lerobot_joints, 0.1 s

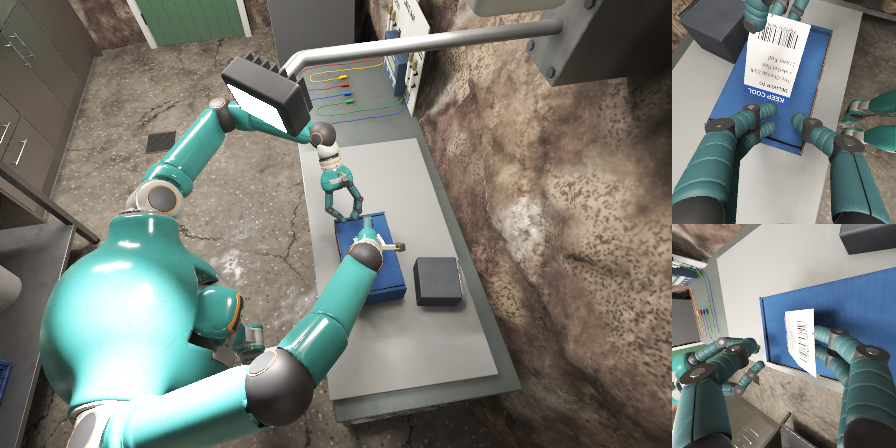R joints 124 27 -116 80 -33 24 -39, 522 149 184, 22 59 -78, 0 -80 -61, 60, tips 0 -39 145, 12 38 146, -12 38 147. L joints 54 80 -42 101 -64 63 -136, 475 248 154, 19 -62 -76, -96 -29 -1, 15, tips 0 17 146, 12 -15 147, -12 -16 147. Torso joints 489. Base. Camera 396 -277 1005, 4 51 -86, 99 -14 -3
{"right_j1.pos": 124.1, "right_j2.pos": 26.8, "right_j3.pos": -116.1, "right_j4.pos": 80.4, "right_j5.pos": -33.0, "right_j6.pos": 23.7, "right_j7.pos": -39.4, "right_grip.pos": 47, "right_thumb_x.pos": 0.0, "right_thumb_y.pos": -39.2, "right_thumb_z.pos": 145.4, "right_index_x.pos": 11.5, "right_index_y.pos": 37.7, "right_index_z.pos": 146.3, "right_middle_x.pos": -11.5, "right_middle_y.pos": 37.5, "right_middle_z.pos": 146.6, "left_j1.pos": 54.2, "left_j2.pos": 79.9, "left_j3.pos": -42.5, "left_j4.pos": 101.2, "left_j5.pos": -63.9, "left_j6.pos": 62.7, "left_j7.pos": -136.4, "left_grip.pos": 12, "left_thumb_x.pos": 0.0, "left_thumb_y.pos": 17.0, "left_thumb_z.pos": 145.8, "left_index_x.pos": 11.5, "left_index_y.pos": -15.0, "left_index_z.pos": 146.6, "left_middle_x.pos": -11.5, "left_middle_y.pos": -15.8, "left_middle_z.pos": 146.7, "t1.pos": 488.7, "forward.pos": 0.0, "left.pos": 0.0, "turn_left.pos": 0.0}

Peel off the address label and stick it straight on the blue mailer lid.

{"right_j1.pos": 122.8, "right_j2.pos": 27.5, "right_j3.pos": -116.9, "right_j4.pos": 81.8, "right_j5.pos": -33.2, "right_j6.pos": 21.7, "right_j7.pos": -40.4, "right_grip.pos": 48, "right_thumb_x.pos": 0.0, "right_thumb_y.pos": -38.8, "right_thumb_z.pos": 145.0, "right_index_x.pos": 11.5, "right_index_y.pos": 37.8, "right_index_z.pos": 146.2, "right_middle_x.pos": -11.5, "right_middle_y.pos": 38.5, "right_middle_z.pos": 146.2, "left_j1.pos": 54.2, "left_j2.pos": 79.8, "left_j3.pos": -42.4, "left_j4.pos": 101.1, "left_j5.pos": -63.7, "left_j6.pos": 62.7, "left_j7.pos": -136.5, "left_grip.pos": 12, "left_thumb_x.pos": 0.0, "left_thumb_y.pos": 17.4, "left_thumb_z.pos": 145.6, "left_index_x.pos": 11.5, "left_index_y.pos": -15.3, "left_index_z.pos": 146.8, "left_middle_x.pos": -11.5, "left_middle_y.pos": -15.9, "left_middle_z.pos": 146.6, "t1.pos": 488.0, "forward.pos": 0.0, "left.pos": 0.0, "turn_left.pos": 0.0}
